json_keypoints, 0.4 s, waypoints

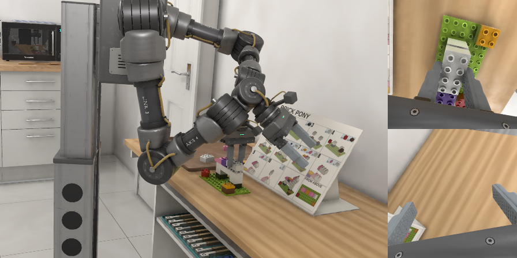R 502 -346 252, 75 -22 -63, -42 -89 -19, 110. L 398 45 90, 0 0 -100, -92 -38 0, 30. Base. Camera 112 -1443 566, 9 97 -24, 99 -7 7
{"right": {"points": [412.3, -318.9, 326.7, 529.5, -288.3, 263.8, 474.3, -403.4, 239.3]}, "left": {"points": [397.5, 44.6, 209.7, 374.7, 35.3, 89.6, 421.3, 54.5, 89.9]}, "base": [0.0, 0.0, 0.000]}

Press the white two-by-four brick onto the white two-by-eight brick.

{"right": {"points": [412.8, -318.2, 326.7, 530.0, -287.5, 263.9, 474.8, -402.6, 239.2]}, "left": {"points": [397.0, 45.0, 196.8, 388.0, 41.0, 76.8, 406.4, 48.6, 76.8]}}
